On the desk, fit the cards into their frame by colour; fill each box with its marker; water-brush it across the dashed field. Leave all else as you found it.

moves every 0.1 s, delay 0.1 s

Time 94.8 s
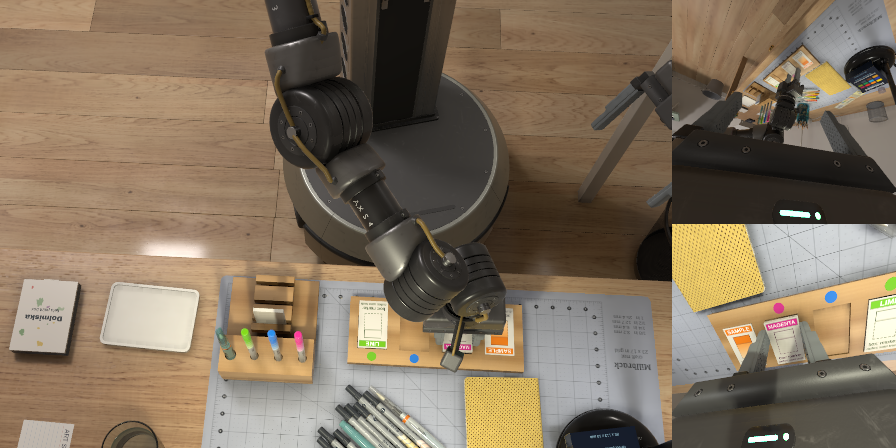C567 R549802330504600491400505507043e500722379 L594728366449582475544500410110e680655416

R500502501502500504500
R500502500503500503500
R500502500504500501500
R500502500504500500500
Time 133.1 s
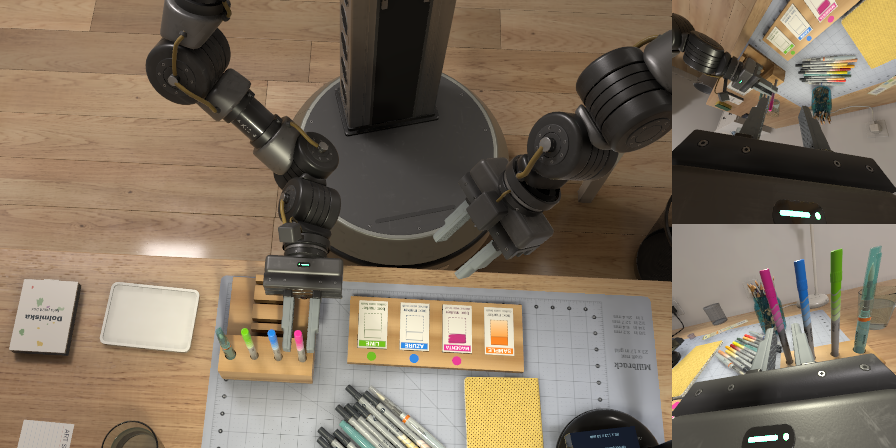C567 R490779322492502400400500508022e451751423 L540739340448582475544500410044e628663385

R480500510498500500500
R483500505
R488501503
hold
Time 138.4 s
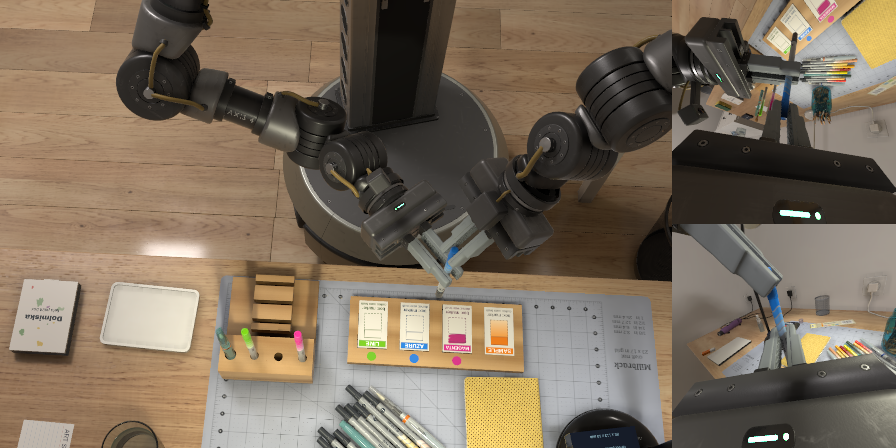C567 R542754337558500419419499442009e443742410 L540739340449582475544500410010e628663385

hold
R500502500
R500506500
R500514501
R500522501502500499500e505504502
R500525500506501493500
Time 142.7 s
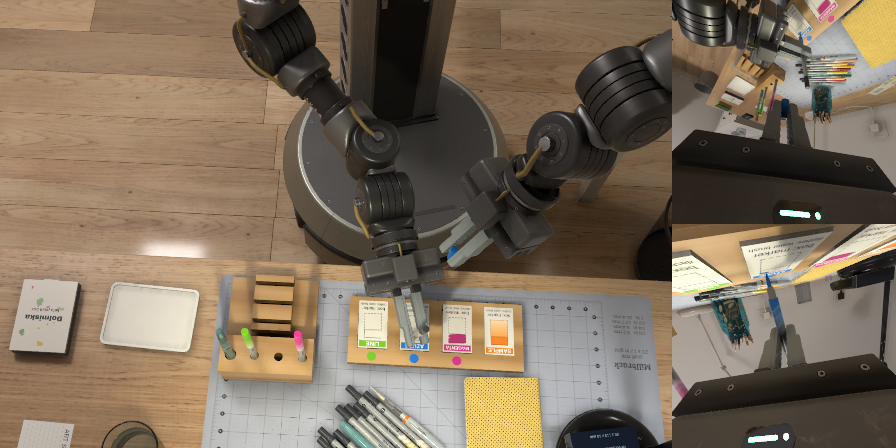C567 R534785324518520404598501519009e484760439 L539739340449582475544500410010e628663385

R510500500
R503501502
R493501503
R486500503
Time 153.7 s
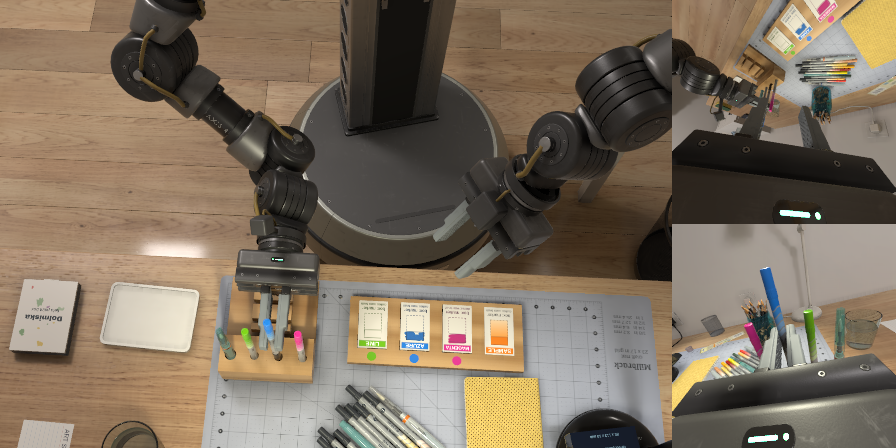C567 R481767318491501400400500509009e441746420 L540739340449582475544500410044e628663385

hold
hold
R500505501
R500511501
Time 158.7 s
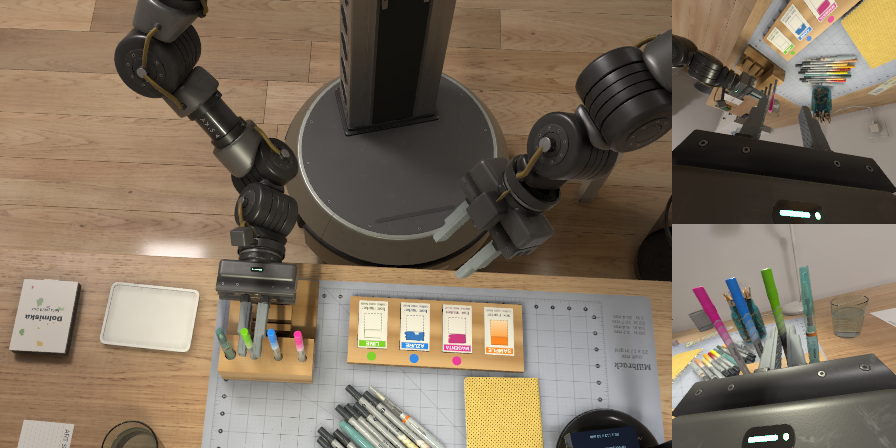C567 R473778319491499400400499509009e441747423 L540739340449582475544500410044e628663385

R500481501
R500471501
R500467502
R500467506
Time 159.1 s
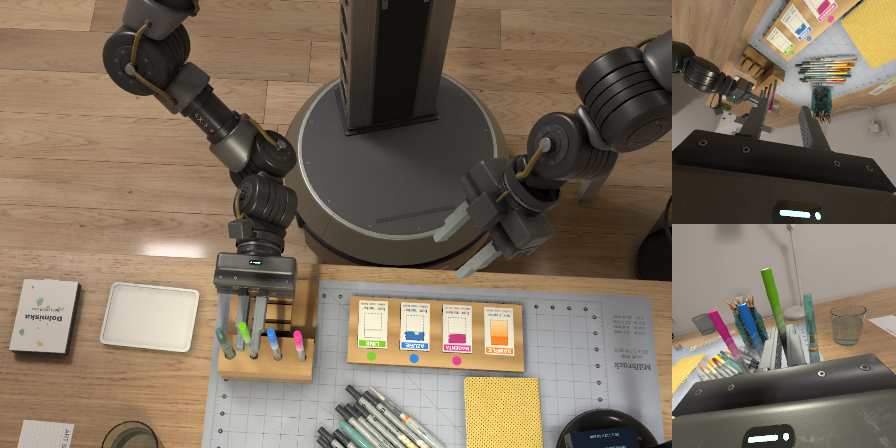C567 R473769320490499400400499510009e436744422 L540739340449582475544500410044e628663385

R503474515
R506484526500499500500
R518494530500495500500
R533498524500490500500e500502506
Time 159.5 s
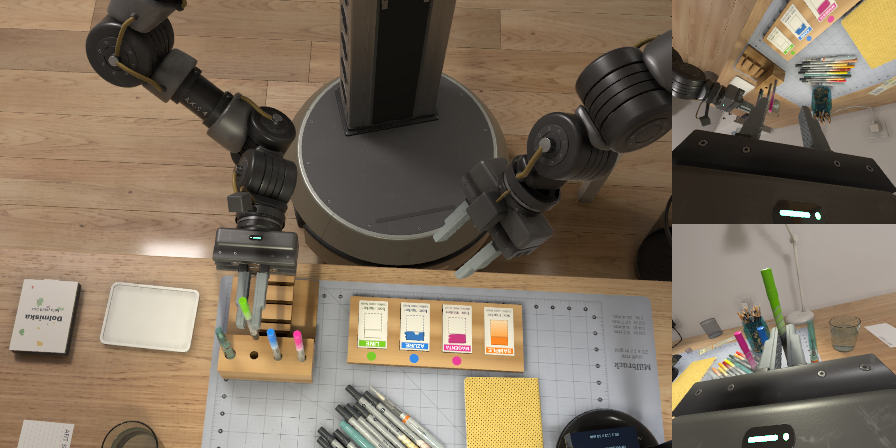C567 R476762328493500400400500507009e432743426 L540739340449582475544500410044e628663385

R549500516499486500500e505502498
R557501509500483500500
R562502507500481500500
R563502507500481500500
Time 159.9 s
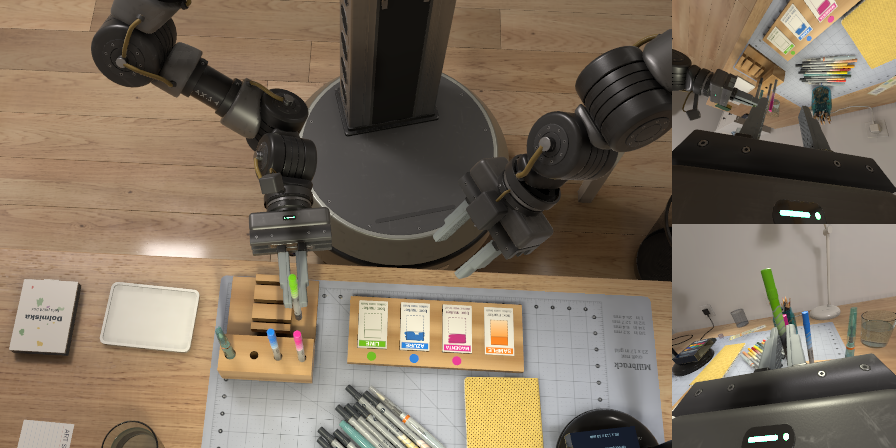C567 R493762332510500401401499490009e433743425 L540739340449582475544500410044e628663385

R563502508500481500500
R562502508500481500500
R562501508500480500500e512498481
R562501508500480500500e514498479
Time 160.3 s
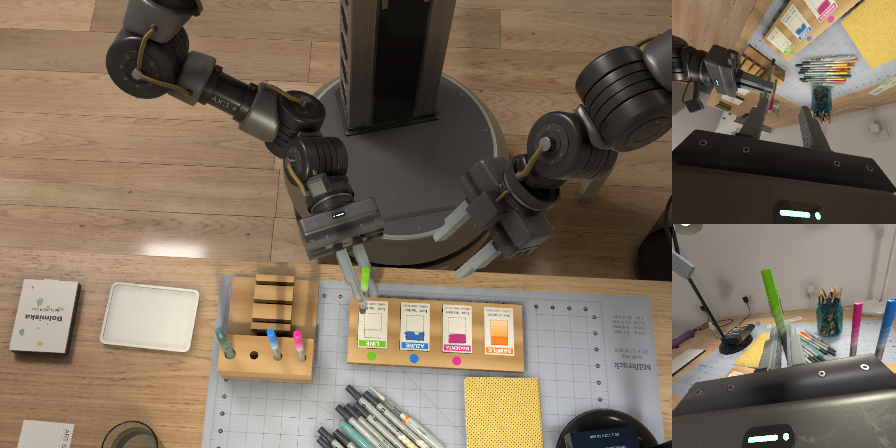C567 R520763335537499407407499463009e440745419 L540739340449582475544500410044e628663385

R558500507501481500500e514497479
R552498507501484500500e514498481
R538490506500488500500
R522482504500493500500
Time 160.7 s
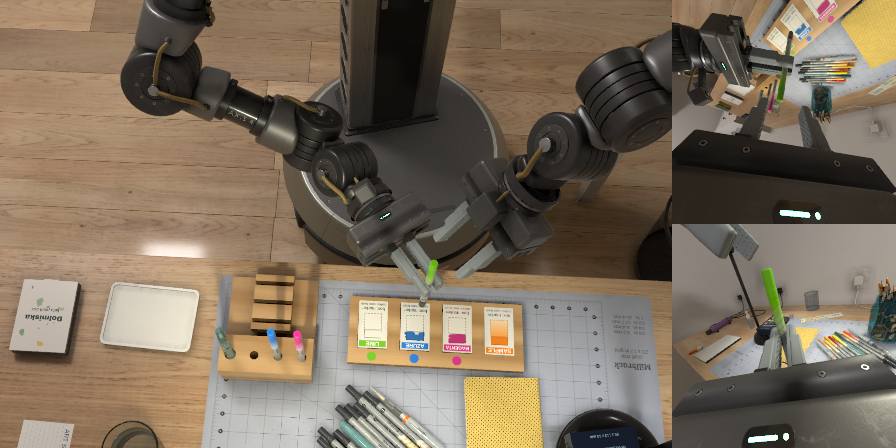C567 R540762337556499417417500444009e445744412 L540739340449582475544500410044e628663385

R508478502
R502480500500499500500
R500487500
R500493500
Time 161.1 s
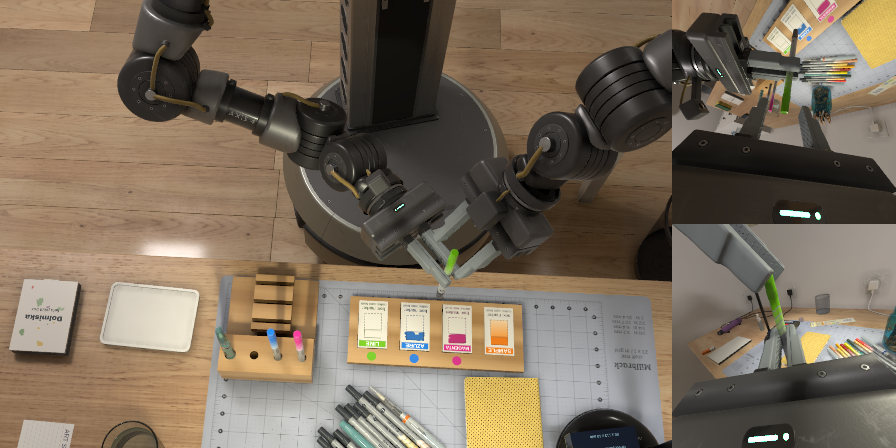C567 R542755337558500419419500442009e444742410 L539739340449582475544500410044e628663385

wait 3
L500500500500500500460
L500500500500500500460
L500500500500500500460
hold
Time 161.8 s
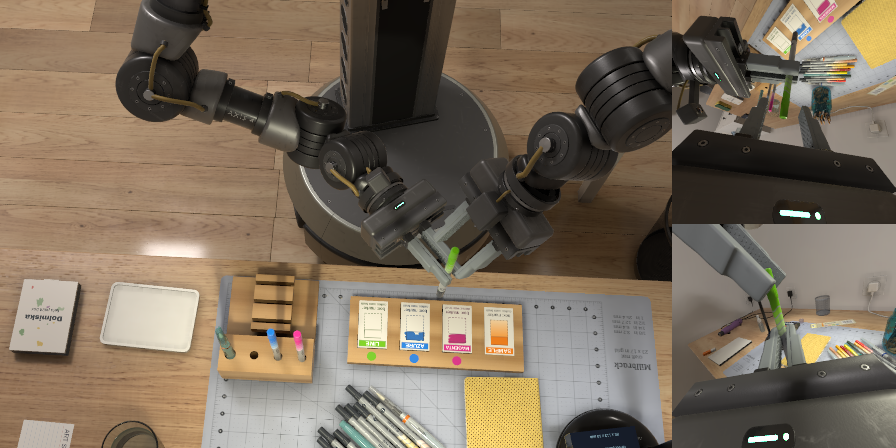C567 R542754337558500419419500442009e443742410 L540739340449582475544500410035e628663385

R500500500 L500499501500500500472
hold
hold
hold
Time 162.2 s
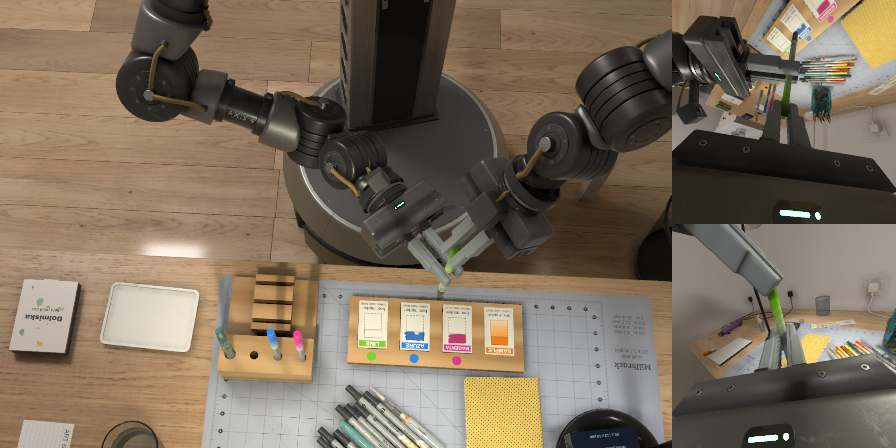C567 R542754338558499419419500442009e443742410 L540739340449582475544500410010e628663385

R500502500
R500504500
R500510500
R500518499 L500499500
R499526499504500498500
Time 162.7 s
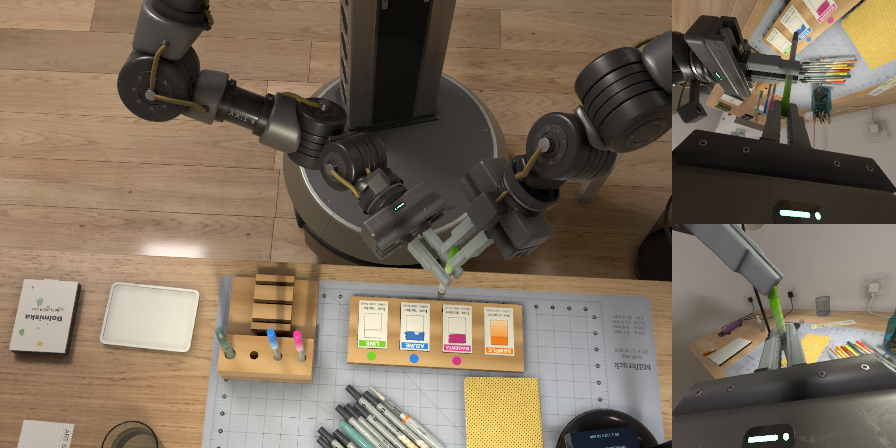C567 R542757337558499419419500442009e444743410 L539739340449582475544500410010e628663385

R497524499508501491500
R494521498516504481500
R490515496524506470500
R488510496529507463500
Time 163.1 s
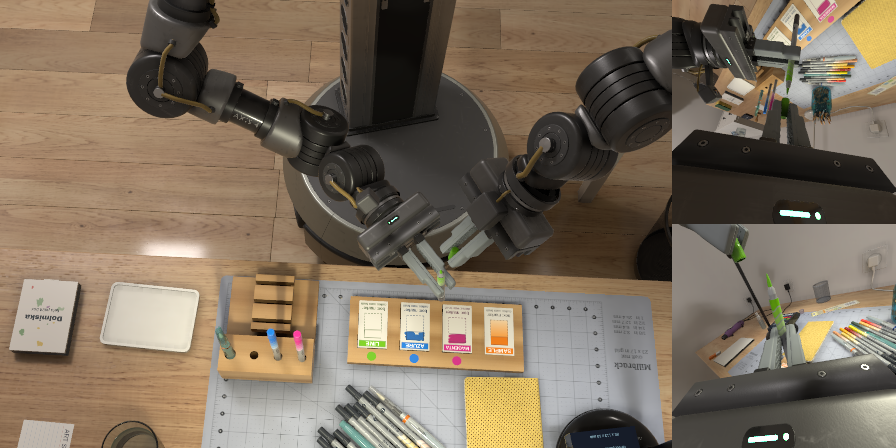C567 R541765337556501417419521445009e446745413 L540739340449582475544500410010e628663385

R486508495531508459500
R486508495530509458500
R486508494529510457500e505508516
R487509495528511456500e506508516
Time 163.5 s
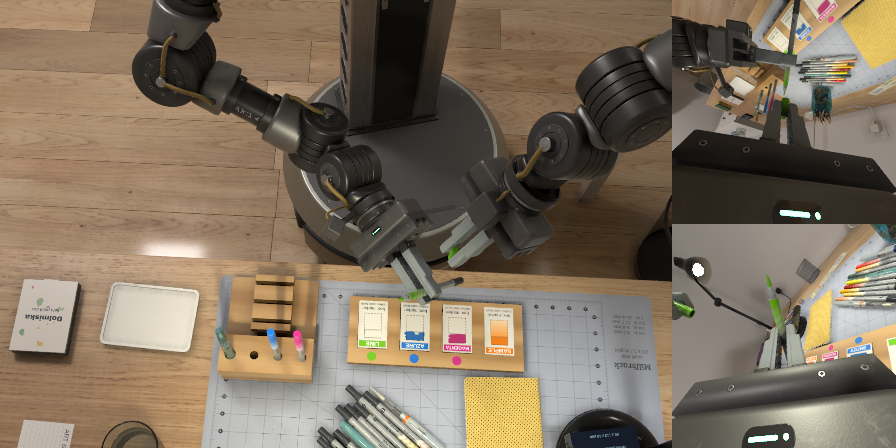C567 R535768335549505413443577473009e447749420 L540739340449582475544500410010e628663385

R487508495527511455500
R486509495526512455500
R486508495525512455500
R486508496524512455500
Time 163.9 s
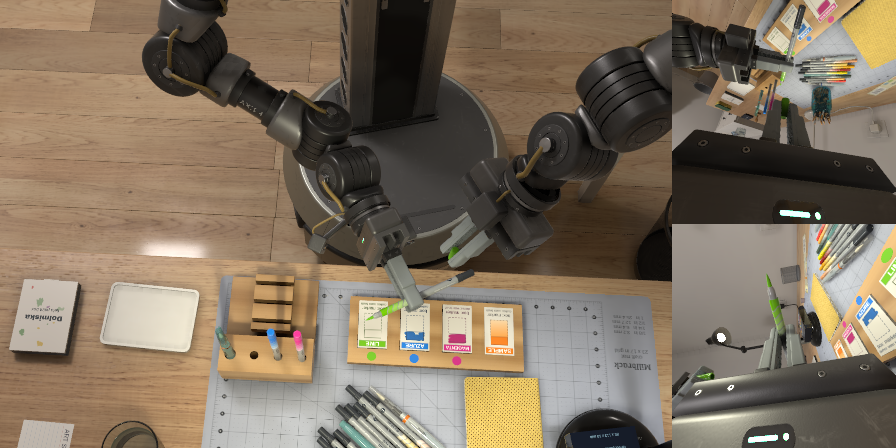C567 R530772333538511408505599513009e451753428 L540739340449582475544500410010e628663385

R487508495523513454500
R487508495522514453500
R487508495520515453500
R486508496519515453500
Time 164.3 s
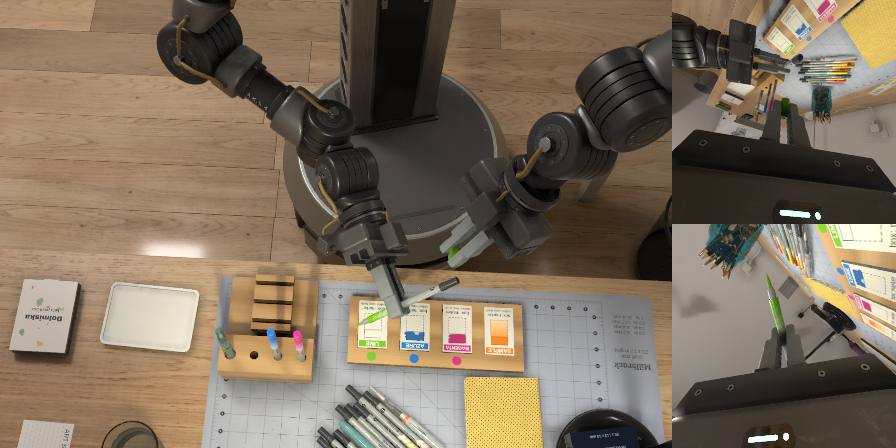C567 R524775331530515406564570532009e456756436 L540739340449582475544500410010e628663385

R486509496518516452500e516507516
R487509496516515455500
R489510496512514462500
R491511497509510472500
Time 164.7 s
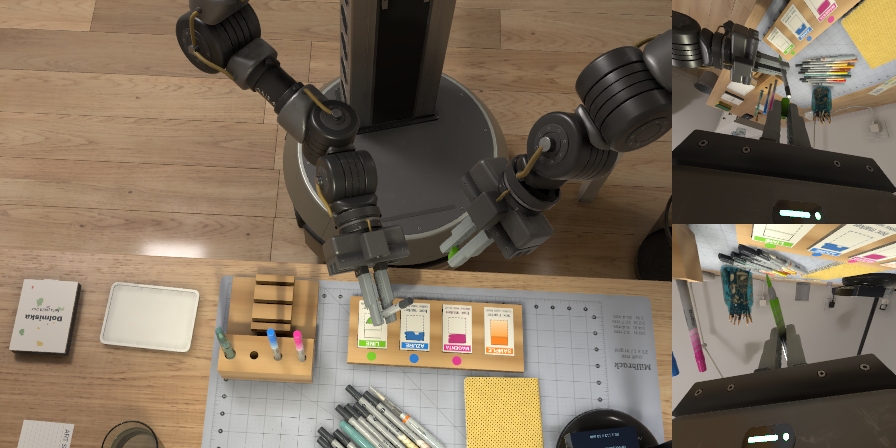C567 R519779329521520404596515524009e462759441 L540739340449582475544500410010e628663385

R496511499505505485500
R499507500502502494500
R500504500
hold
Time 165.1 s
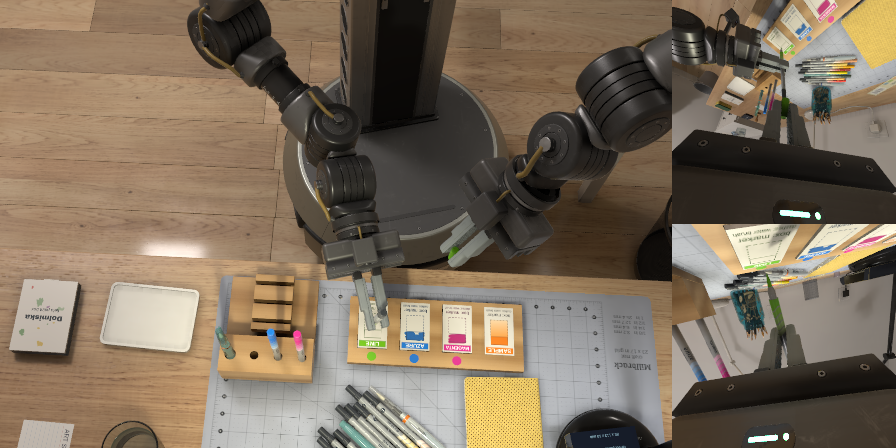C567 R518782329519521404598500519009e465759443 L540739340449582475544500410010e628663385

hold
hold
R496503495
R492506490
R491508489
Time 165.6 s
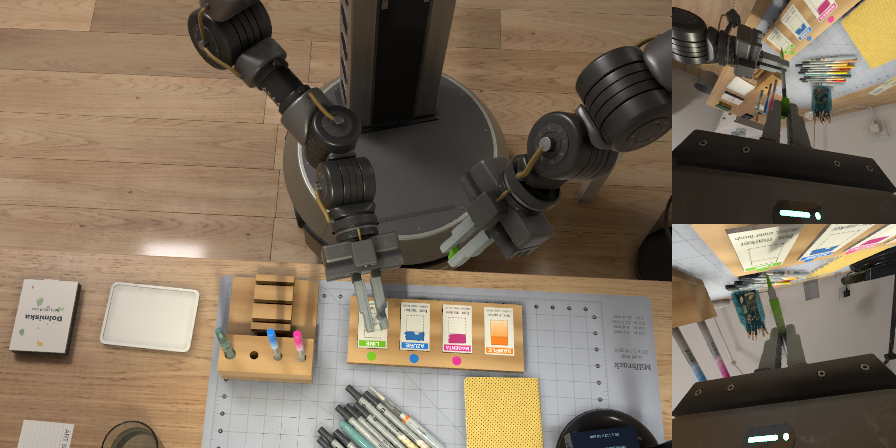C567 R517783328519521404598500519009e465759442 L540739340449582475544500410010e628663385

R494507492
R498505496
R501504499
R507502500
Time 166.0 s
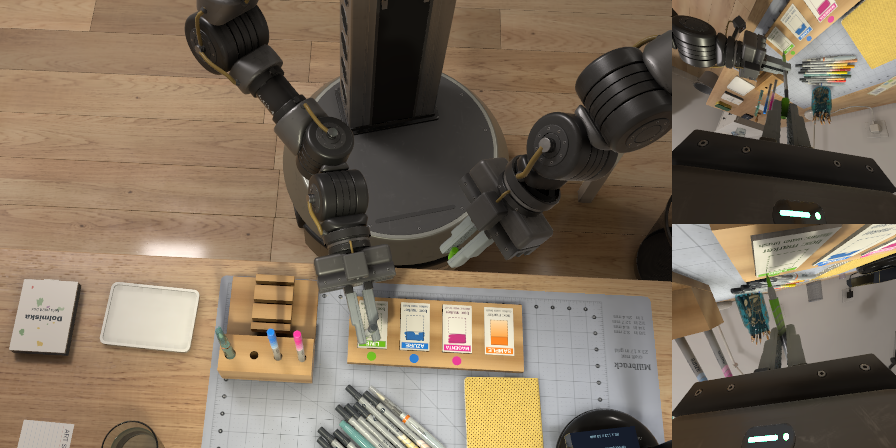C567 R515785325519521404598500519009e464759440 L540739340449582475544500410010e628663385

R512501500
R516501500
R515501500
R511500501
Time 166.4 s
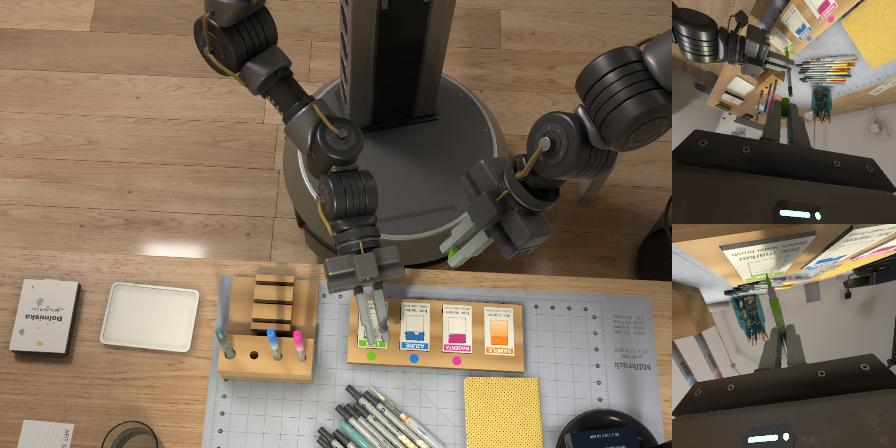C567 R519785325518521404598501519009e467759439 L539739340449582475544500410010e628663385

R504500502
R494501502
R486501501
R482500501
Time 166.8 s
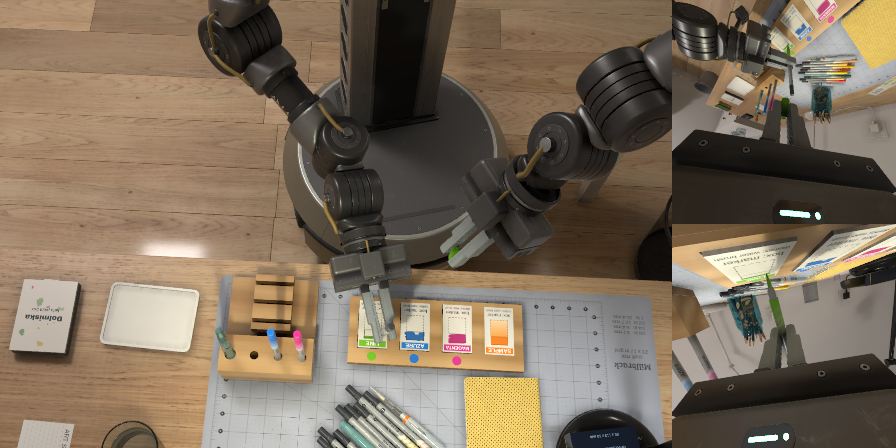C567 R520785325519521404598500519009e469759440 L540739340449582475544500410010e628663385

R483500501
R489501502
R497501502
R506501501
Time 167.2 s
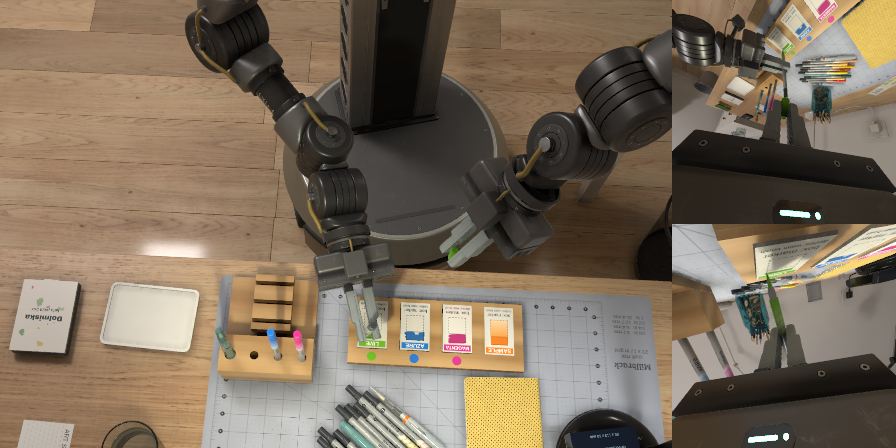C567 R515785326519521404598500519009e464759441 L539739340449582475544500410010e628663385

R514501501
R518500500
R517500500
R512501500
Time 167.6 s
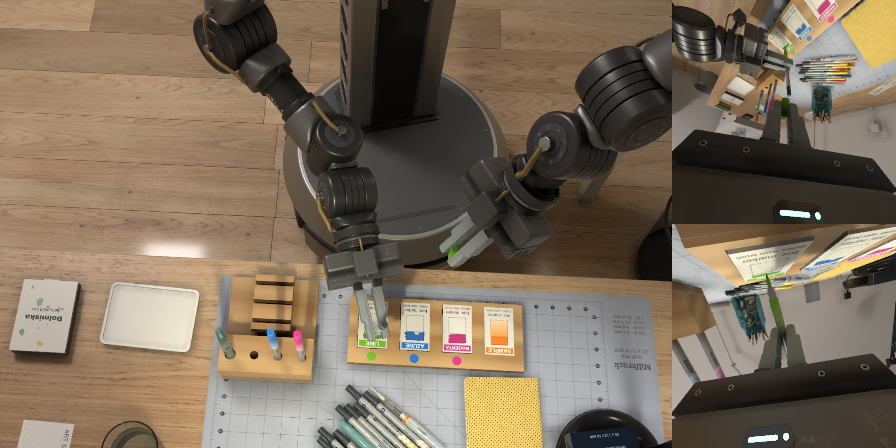C567 R520785326519521404598501519009e468759440 L539739340449582475544500410010e628663385

R504501502
R494500502
R487501502
R482501501
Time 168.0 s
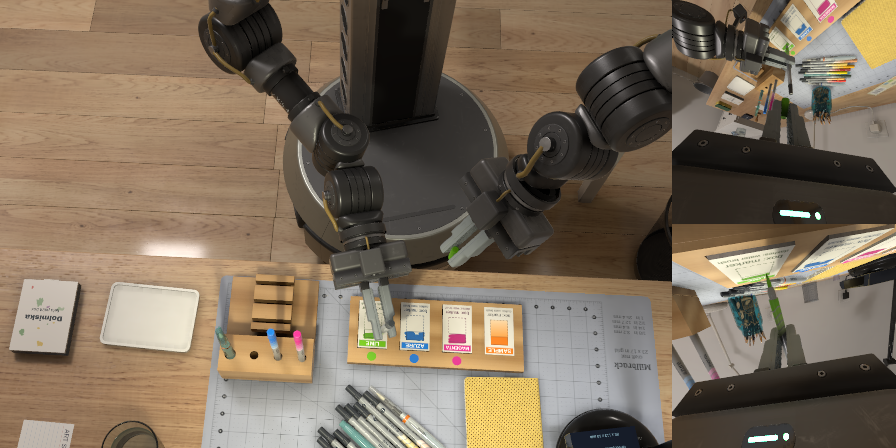C567 R520785326519521404598500519009e469760441 L540739340449582475544500410010e628663385

R484500501
R489500502
R496501502
R506501501
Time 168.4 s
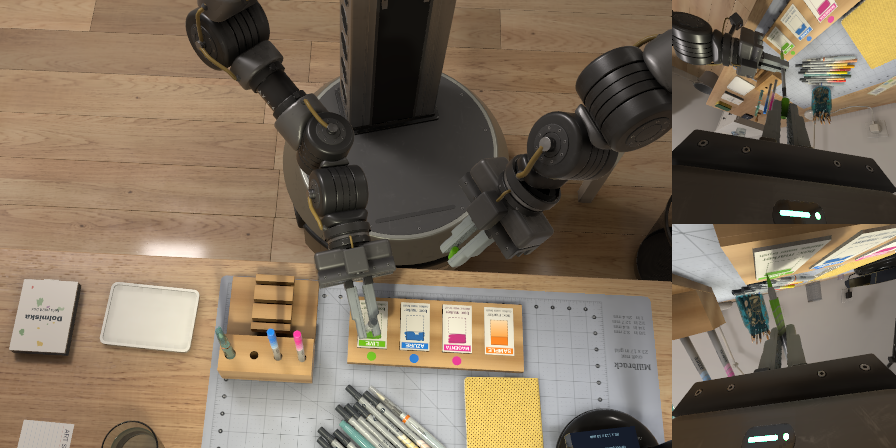C567 R515785327519521404598500519009e464759442 L540739340449582475544500410010e628663385

R514501500
R518500500e512501495
R517500499
R512500499
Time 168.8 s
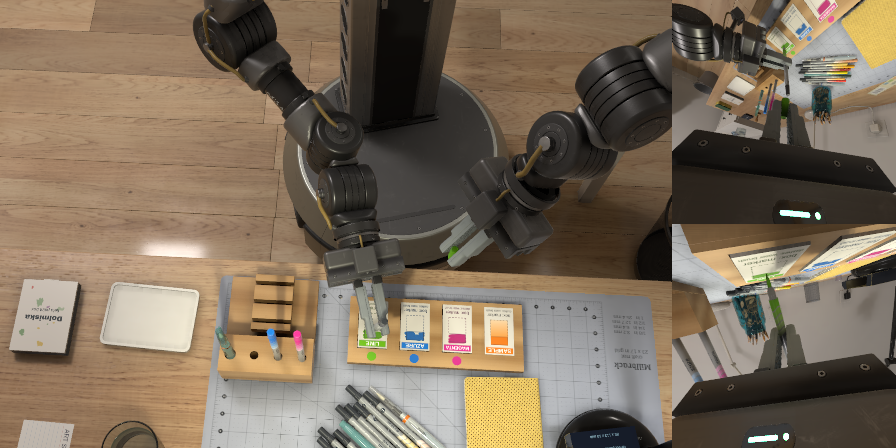C567 R519785327519521404598501519009e467759441 L540739340449582475544500410010e628663385

hold
R501498501
R499496501
R495492504
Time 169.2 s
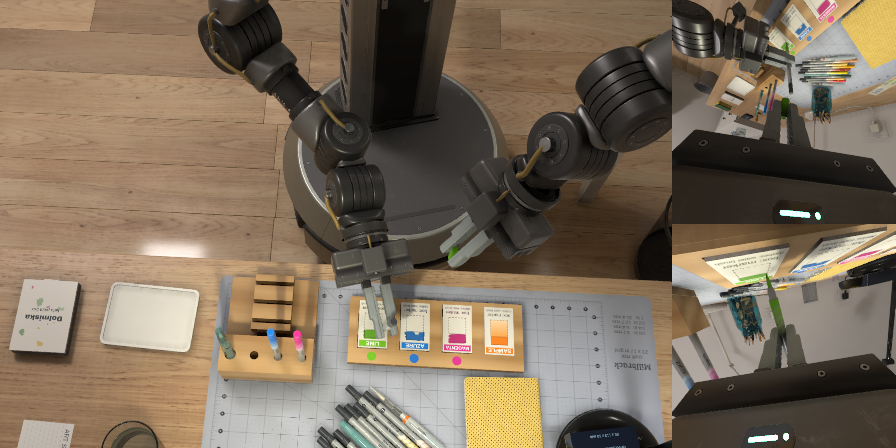C567 R522785327519521404598500519009e469759441 L540739340449582475544500410010e628663385

R492490506
R491492506
R493494504
hold
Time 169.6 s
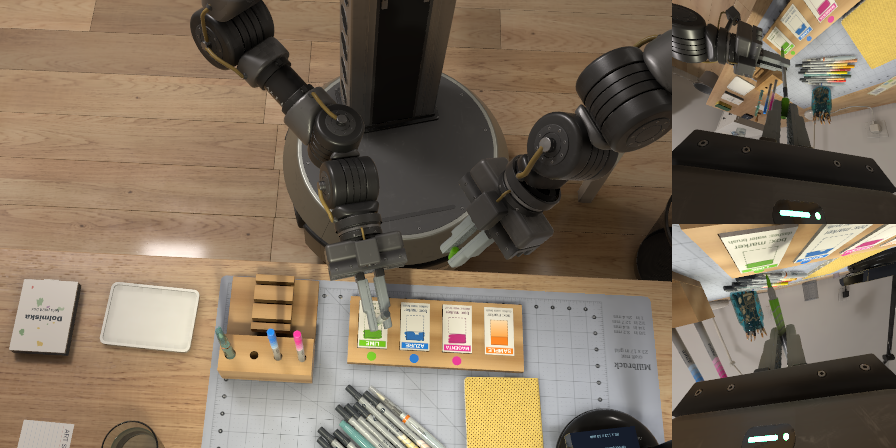C567 R519782329519521404598500519009e466759443 L540739340449582475544500410010e628663385

hold
hold
R501495501499499502500
R502490501497498507500
R505487502493493520500
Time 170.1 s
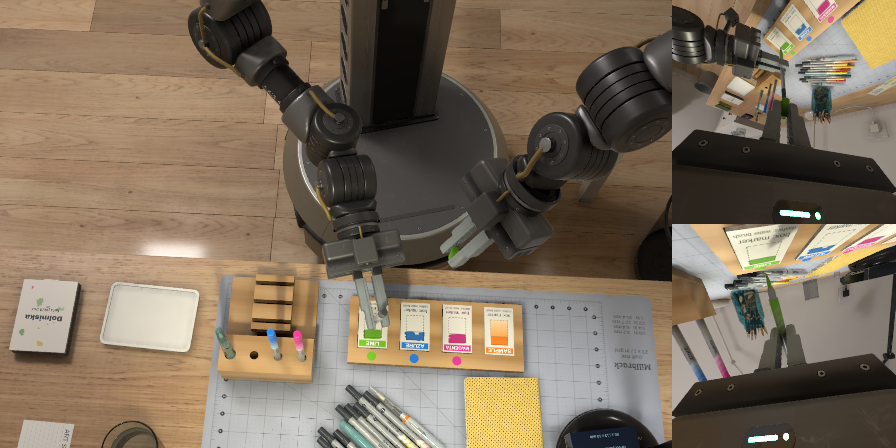C567 R519781329519521404598502520009e464759443 L540739340449582475544500410010e628663385

R510488503489489533500
R513490504486485543500
R514491505484484546500
R514492505482484548500
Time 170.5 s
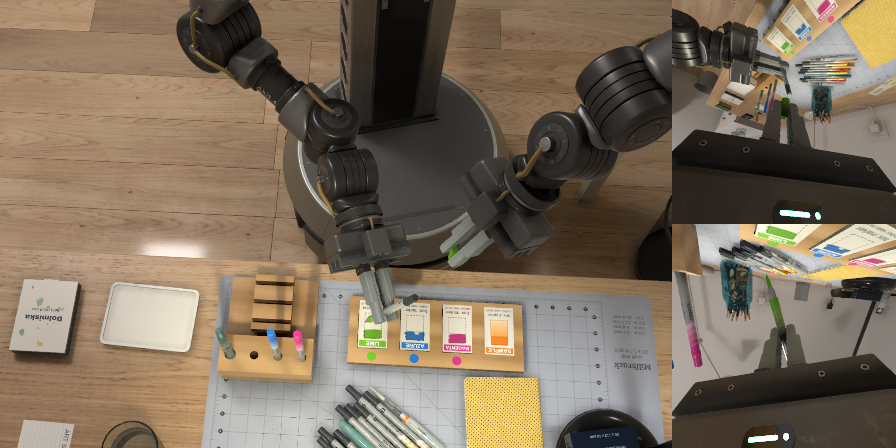C567 R522777330524517404587540529009e460758440 L540739340449582475544500410010e628663385

R514492505480485548500
R514493505478486548500e485491479
R514493505477486548500
R514493505476487548500
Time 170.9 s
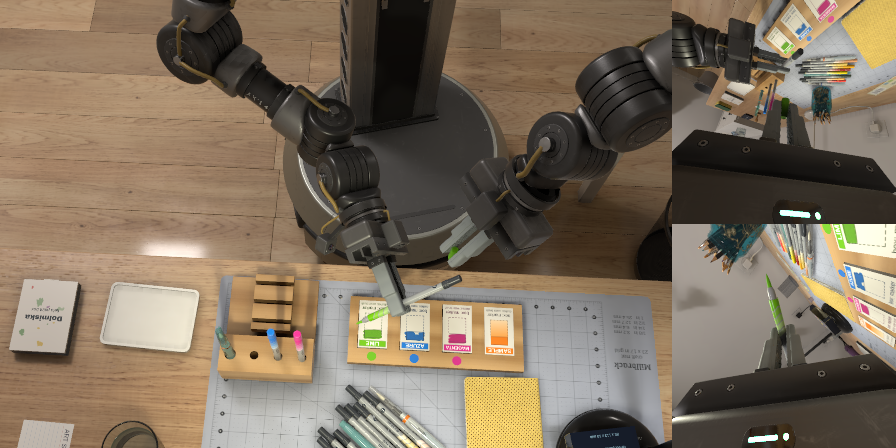C567 R527774332534513407538589526009e454755433 L540739340449582475544500410010e628663385

R514493506475487546500
R514492506473488547500
R515492506472488546500
R514493505472490545500
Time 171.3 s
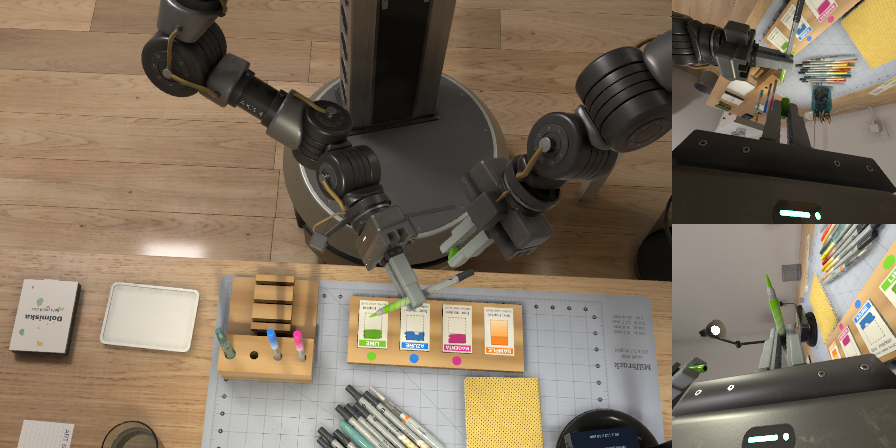C567 R533771334544507410467594491009e449750424 L540739340449582475544500410010e628663385

R514493505470490545500
R514493506469491544500
R514492506468491543500e497489479
R513492506470492539500
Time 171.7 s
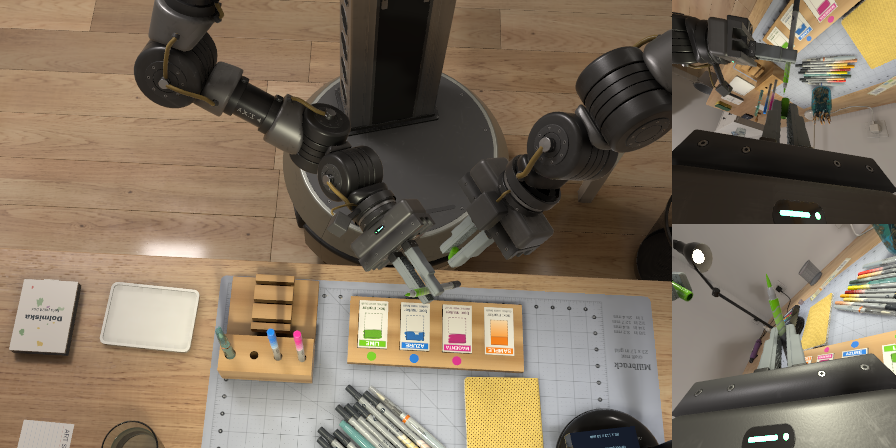C567 R538768336552503415425549455009e447747417 L540739340449582475544500410010e628663385

R511491504474494533500
R507492503483496522500
R504492501491498511500
R501495501
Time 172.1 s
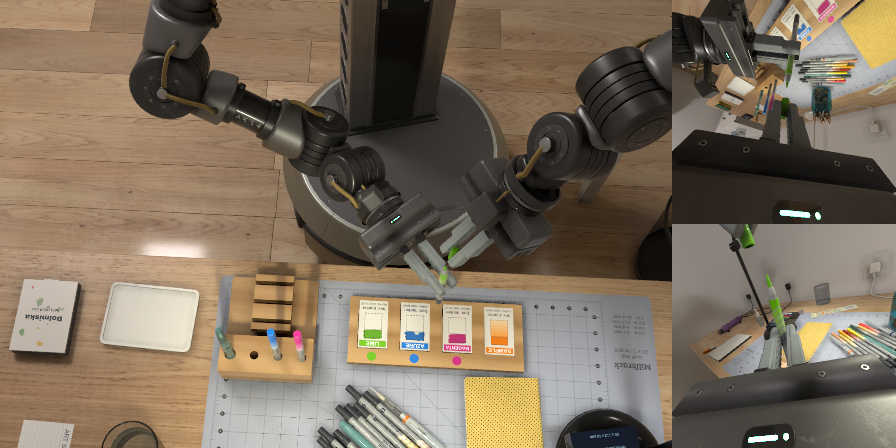C567 R542765338558500418419504442009e446745412 L540739340449582475544500410010e628663385

hold
R500499500500500500500
R500500500
hold
hold
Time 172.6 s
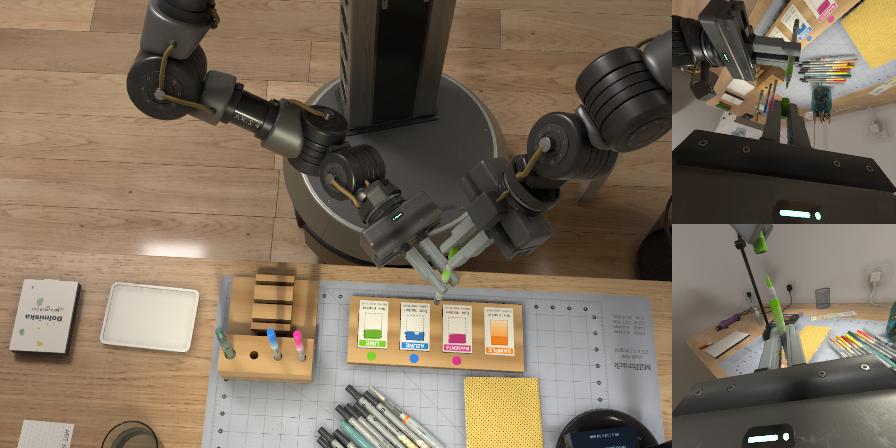C567 R542764338559500419419500441009e446744412 L540739340449582475544500410010e628663385

R500495500500500501500
R500489500
R500484500
R500483500
R500482500
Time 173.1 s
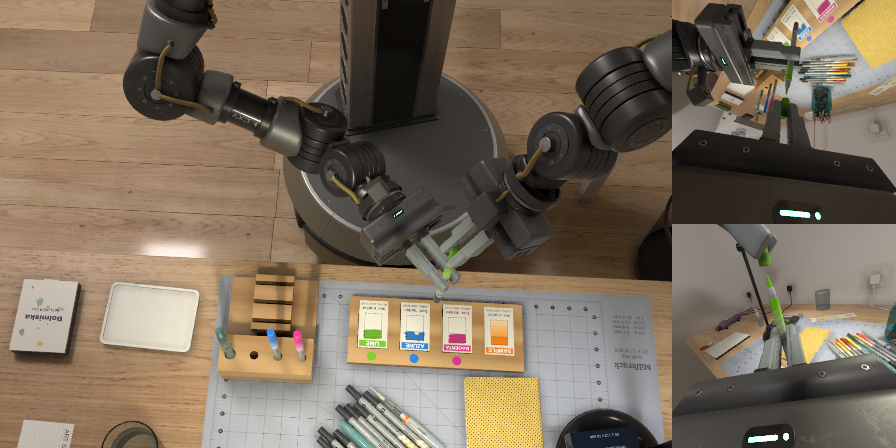C567 R542761338559500419419499441009e445743411 L540739340449582475544500410010e628663385

R500482500
R500482500
R500483501500500500500
R500487500
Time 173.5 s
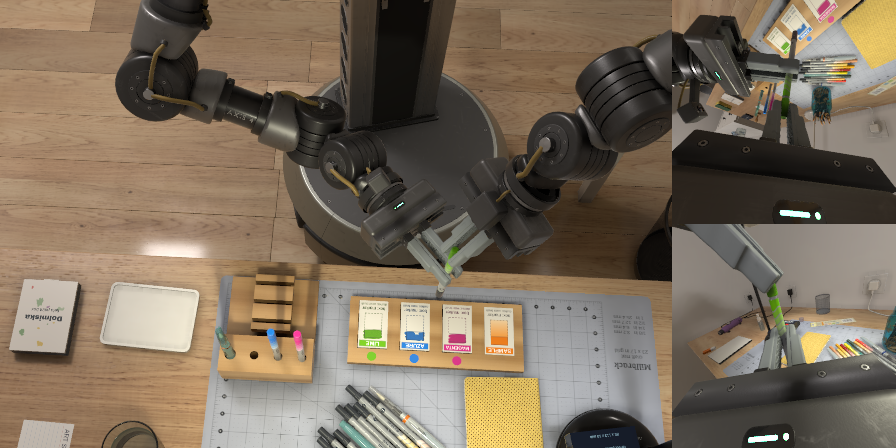C567 R542754338558501419419500442009e442741409 L539738340448582475544500410010e628663385

R501490500 L501503501500500500500
R502497500
R501503500
R501507500
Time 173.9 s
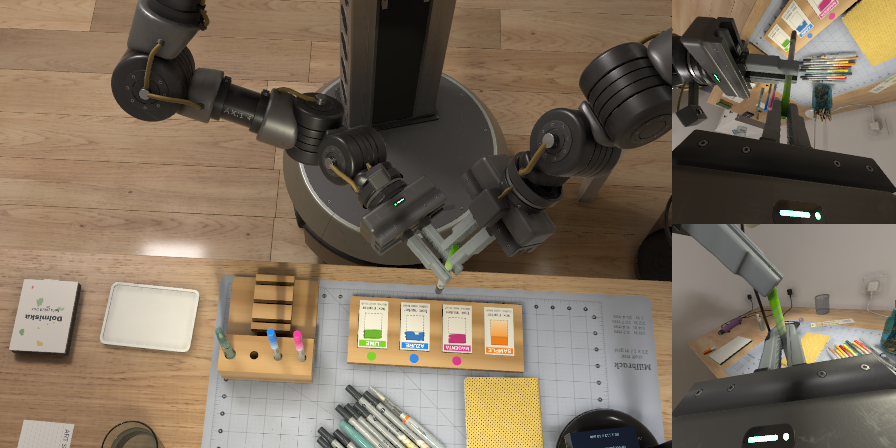C567 R542752338558502419419500442009e442741409 L540737340448581475544500410010e629662385

R500508500
hold
L499500500
hold
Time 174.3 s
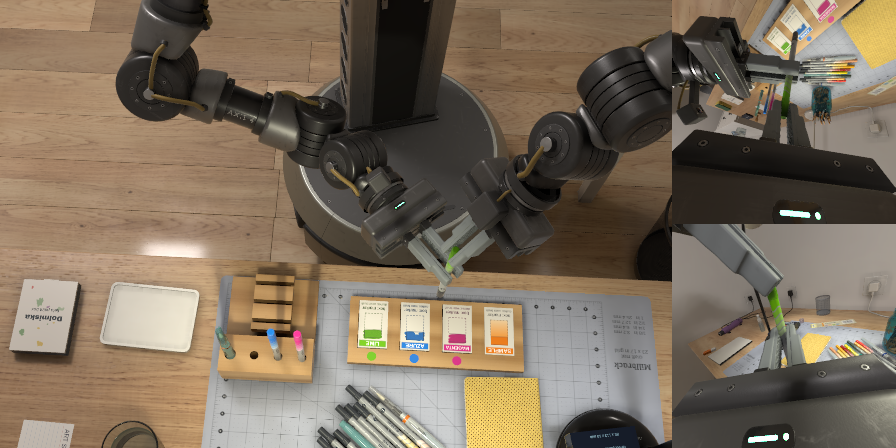C567 R542754338559500419419500441009e443742410 L540739340448582475544500410010e628663385

hold
L500498500500500500534
hold
hold
hold
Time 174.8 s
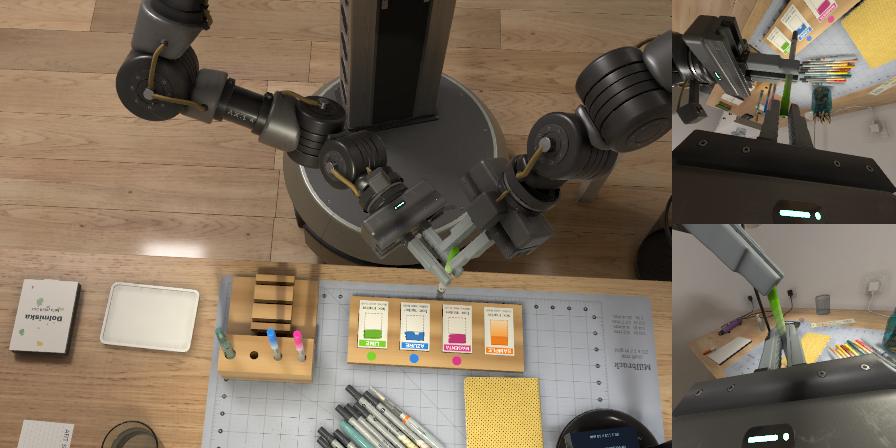C567 R542754338558500419419500442009e443742410 L539739340449582475544500410021e628663385

hold
hold
R500504500
R500511500
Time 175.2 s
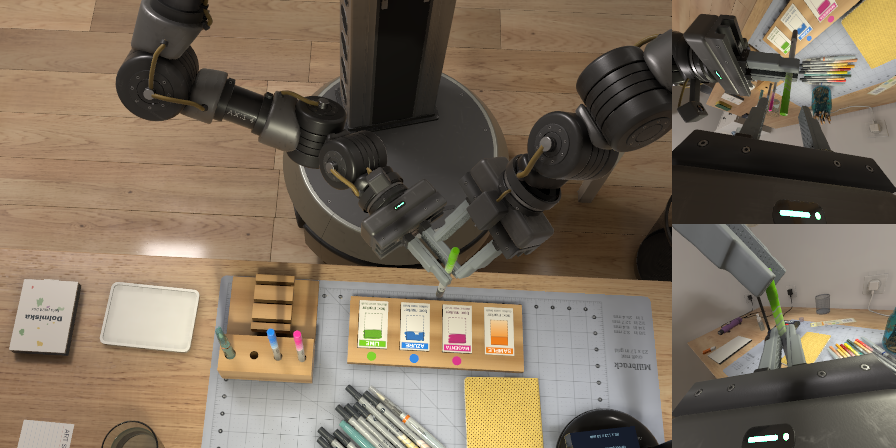C567 R542755338558500419419499441009e443742410 L540739340448582475544500410044e628663385

R497519500500501500500
R492524500500503500500
R480522498500506500500e499505509
R463513495500511500500
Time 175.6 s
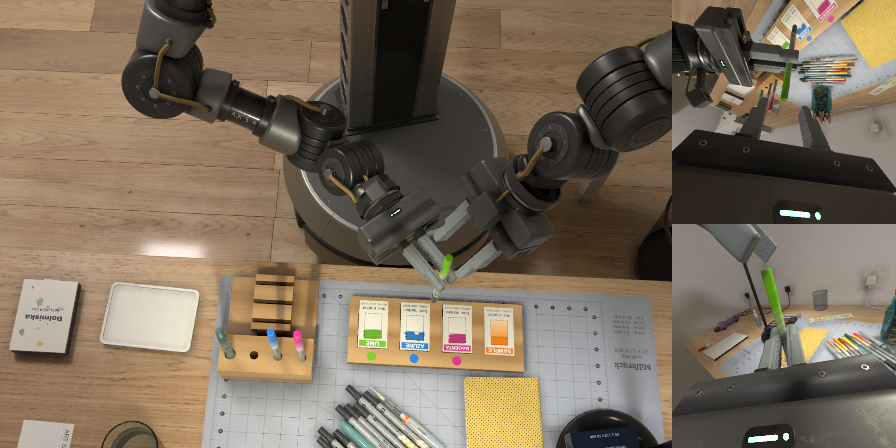C567 R539763337556500417417500444009e444744413 L540739340448582475544500410044e628663385

R448504492500516500500
R441498492500519500500
R438496492500519500500
R438496493500519500500
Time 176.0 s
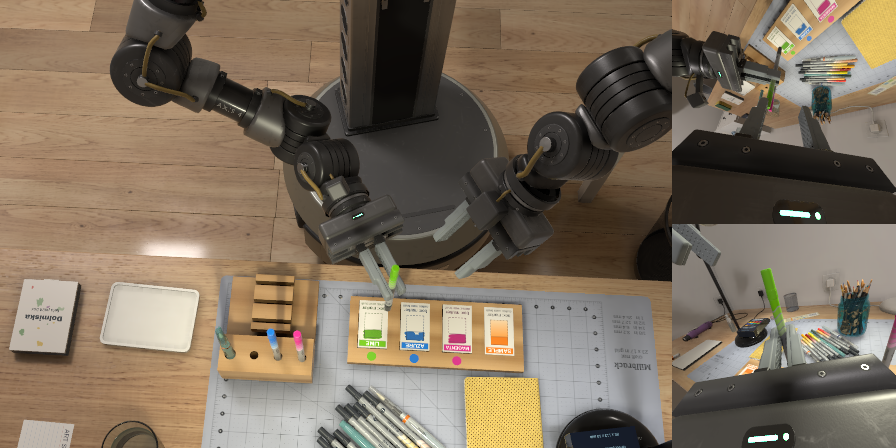C567 R521764335539501408408500461009e440744418 L540739340449582475544500410044e628663385

R437497492500519500500
R438497493500520500500e489498511
R437496493499520500500
R438496494499519500500
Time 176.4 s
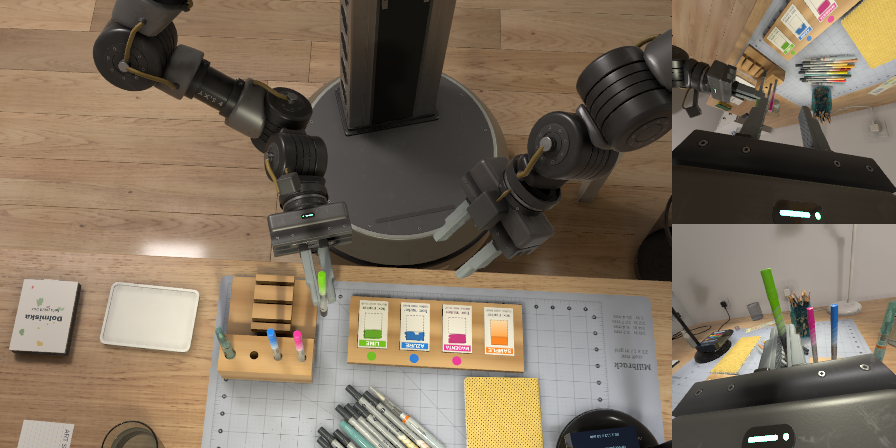C567 R494762333512501401401499488009e433743424 L540739340449582475544500410044e628663385

R443497490500518500500
R452498484500515500500
R467499478500510500500
R482500472500505500500
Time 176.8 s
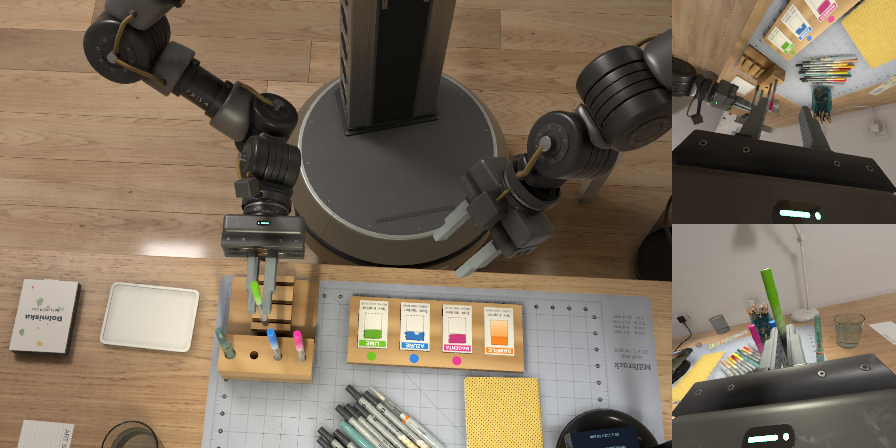C567 R475761327492500400400500508009e431742425 L540739340449582475544500410044e628663385

R493503474
R499507482
R501511491
R501514497
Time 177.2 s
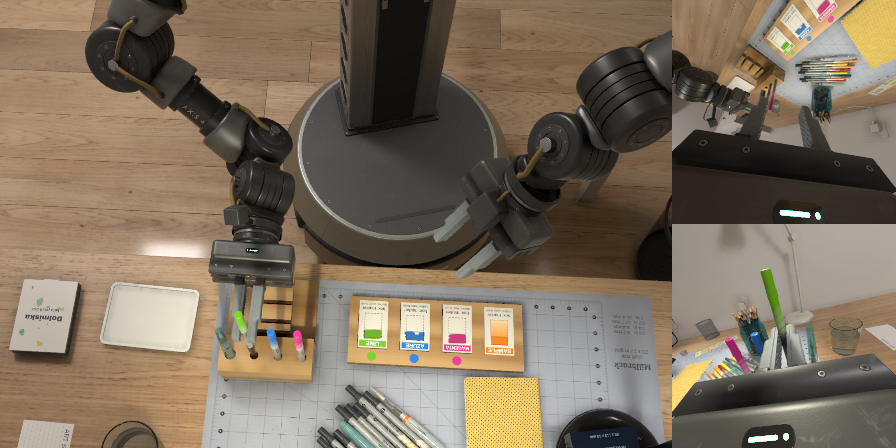C567 R473764320490500400400499510009e433742422 L540739340449582475544500410044e628663385

R500514499
R500512500
R500507500
hold
